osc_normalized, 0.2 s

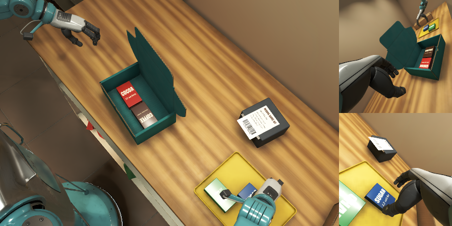R 535 -498 859, 0 0 -100, 100 -4 0, 70, tips 15 4 125, 21 89 125, 4 89 126. L 502 229 953, 17 -19 -97, -66 71 -26, 40, tips 15 -19 125, 21 -74 125, 4 -75 125. Base. Camera 217 -461 1858, 29 31 -90, 71 -71 -2

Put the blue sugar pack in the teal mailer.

[-0.005, 0.001, -0.126, 0.001, 0.000, -0.014, -0.45, 0.000, 0.000, 0.000, 0.000, 0.000, 0.000, 0.000, 0.000, 0.000, 0.000, 0.000, 0.000, 0.000, 0.000, 0.000, 0.15, 0.000, 0.000, 0.000, 0.000, 0.000, 0.000, 0.000, 0.000, 0.000, 0.000, 0.000, 0.000]
